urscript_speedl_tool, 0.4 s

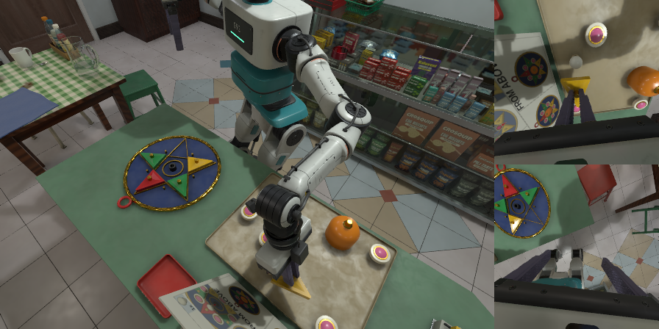R -260 410 947, 0 100 0, -34 0 94, 128. L 109 620 170, 21 96 -18, 65 0 76, 12. Base. Camera 731, 0 77 64, 100 -1 0

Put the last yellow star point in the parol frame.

speedl(in_tool([0.000, 0.000, 0.000, 0.00, 0.00, 0.00]), a=5) # right
rq_move(0) # right
speedl(in_tool([0.157, 0.046, -0.084, -0.17, -0.01, -0.63]), a=5) # left
rq_move(254) # left
set_base([0.000, 0.000, 0.000])
